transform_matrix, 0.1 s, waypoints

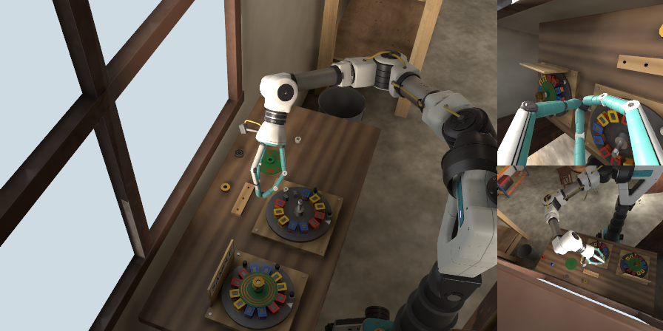R 526 -153 149, 7 63 -77, -52 -64 -57, 7, tips 0 -5 198, 11 6 199, -10 5 199. Base. Camera 386 757 1386, 12 -63 -77, -98 -18 0
matrix: 0.854 -0.516 0.071 0.526 -0.439 -0.641 0.629 -0.153 -0.279 -0.569 -0.774 0.149; gripper: 0.007; thumb: 0.000 -0.005 0.198; index: 0.011 0.006 0.199; middle: -0.010 0.005 0.199
base: 0.000 0.000 0.000

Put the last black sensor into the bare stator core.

matrix: 0.968 -0.238 0.082 0.480 -0.217 -0.624 0.751 -0.233 -0.127 -0.745 -0.655 0.139; gripper: 0.000; thumb: 0.000 -0.001 0.197; index: 0.002 0.001 0.196; middle: -0.002 0.001 0.196
